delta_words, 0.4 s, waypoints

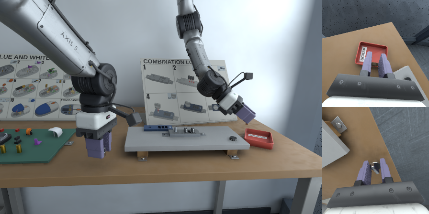R -144 226 421, 0 100 0, -22 0 -98, 25. L 307 189 610, 74 57 -35, -42 0 -91, 20. Base. Camera 275, 1 26 97, 100 -3 0

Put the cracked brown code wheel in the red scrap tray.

R right 0 close 25 L right 23 down 14 near 9 tipaway 0 close 20 B500500500
